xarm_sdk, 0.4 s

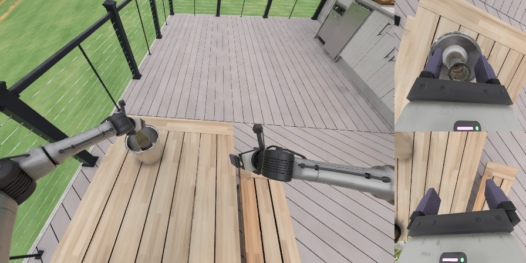R 495 -163 1130, 54 21 -81, 35 -94 0, 94. L 674 346 1051, 60 12 -79, 18 -98 0, 68. Base. Head 4 54. Camera 233 5 1639, 58 4 -81, 6 -100 0
right.set_servo_cartesian([495.3, -162.7, 1130.0, -179.8, -35.5, 20.3])
right.set_gripper_position(850)
left.set_servo_cartesian([674.5, 346.4, 1051.2, -179.7, -37.7, 10.4])
left.set_gripper_position(613)
base.move(0.0, 0.0, 0.0)
head.move(3.6, 54.3)

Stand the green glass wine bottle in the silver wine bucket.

right.set_servo_cartesian([495.4, -162.7, 1130.2, -179.7, -35.7, 20.3])
left.set_servo_cartesian([660.0, 344.2, 1071.4, -179.7, -37.7, 10.4])
head.move(3.5, 54.4)
